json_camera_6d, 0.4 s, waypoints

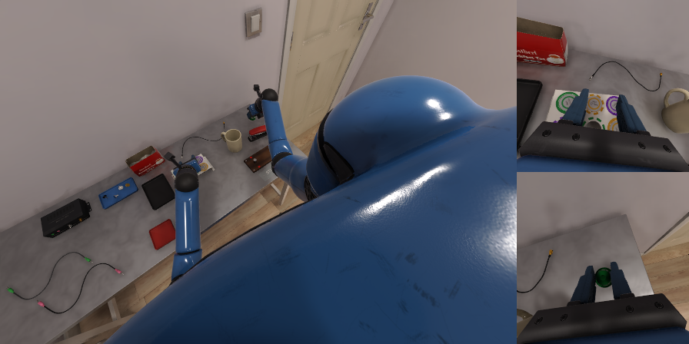R -35 -317 948, -36 1 93, 84 -44 33, 29. L -318 -47 776, -34 -38 86, 86 -49 12, 51. Base. Camera 1538, 0 -48 -88
{"right": {"position": [-0.035, -0.317, 0.948], "rotation": [-0.414, -0.898, -0.153, 0.836, -0.441, 0.328], "gripper": 0.029}, "left": {"position": [-0.318, -0.047, 0.776], "rotation": [-0.372, -0.783, -0.498, 0.864, -0.488, 0.123], "gripper": 0.051}, "base": [0.000, 0.000, 0.000]}

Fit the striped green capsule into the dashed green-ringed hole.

{"right": {"position": [-0.016, -0.295, 0.861], "rotation": [-0.250, -0.950, -0.189, 0.690, -0.311, 0.653], "gripper": 0.026}, "left": {"position": [-0.267, -0.056, 0.759], "rotation": [-0.790, -0.528, -0.312, 0.607, -0.743, -0.281], "gripper": 0.051}, "base": [0.000, 0.000, 0.000]}
